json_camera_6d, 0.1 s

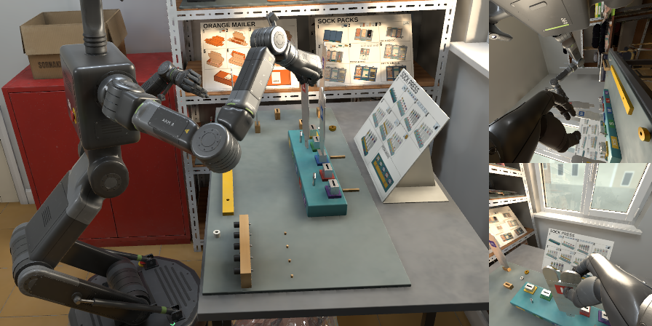R 173 -235 1388, 5 46 89, 100 -10 -1, 0, tips 15 39 124, 24 52 126, 7 54 125, -10 42 57, -21 39 53. L -146 -248 1768, 86 48 -15, 15 4 99, 28, tips 15 -25 124, 24 -68 125, 7 -68 125, -10 -41 66, -22 -39 59. Base. Camera 807, -4 -87 -48
{"right": {"position": [0.173, -0.235, 1.388], "rotation": [-0.082, -0.882, 0.464, 0.995, -0.097, -0.009], "gripper": 0.000, "thumb": [0.015, 0.039, 0.124], "index": [0.024, 0.052, 0.126], "middle": [0.007, 0.054, 0.125], "ring": [-0.010, 0.042, 0.057], "little": [-0.021, 0.039, 0.053]}, "left": {"position": [-0.146, -0.248, 1.768], "rotation": [-0.482, 0.876, 0.034, 0.149, 0.044, 0.988], "gripper": 0.028, "thumb": [0.015, -0.025, 0.124], "index": [0.024, -0.068, 0.125], "middle": [0.007, -0.068, 0.125], "ring": [-0.010, -0.041, 0.066], "little": [-0.022, -0.039, 0.059]}, "base": [0.000, 0.000, 0.000]}

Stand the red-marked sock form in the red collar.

{"right": {"position": [0.202, -0.215, 1.352], "rotation": [-0.066, -0.903, 0.425, 0.997, -0.078, -0.011], "gripper": 0.000, "thumb": [0.017, 0.055, 0.118], "index": [0.022, 0.043, 0.122], "middle": [0.006, 0.048, 0.122], "ring": [-0.010, 0.042, 0.056], "little": [-0.020, 0.039, 0.053]}, "left": {"position": [-0.146, -0.248, 1.768], "rotation": [-0.482, 0.876, 0.033, 0.149, 0.044, 0.988], "gripper": 0.028, "thumb": [0.015, -0.025, 0.124], "index": [0.024, -0.067, 0.125], "middle": [0.006, -0.068, 0.125], "ring": [-0.010, -0.041, 0.066], "little": [-0.021, -0.039, 0.059]}, "base": [0.000, 0.000, 0.000]}
